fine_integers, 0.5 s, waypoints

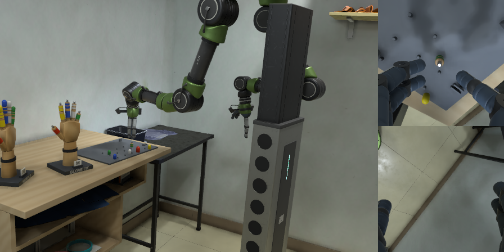R 209 -270 134, 33 -37 -87, 76 -44 48, 126, tips 0 -75 146, 12 74 147, -12 74 147. L 592 142 77, 0 0 -100, 66 -75 0, 39, tips 0 28 145, 12 -28 147, -12 -27 147. Base. Camera -730 1457 552, 58 -79 -22, -79 -60 7
20864,-27004,13360,23019,12791,1605,12610,0,-7486,14559,1151,7366,14673,-1151,7366,14673,59182,14182,7666,-29344,-11111,4,3899,0,2842,14520,1152,-2805,14682,-1151,-2729,14657,0,0,0

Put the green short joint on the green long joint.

20828,-26964,13372,23017,12788,1604,12610,0,-7483,14560,1152,7360,14675,-1151,7360,14675,59119,14115,6259,-29405,-11036,7,3099,0,2441,14520,1151,-2305,14682,-1152,-2279,14657,-14,-4,-1
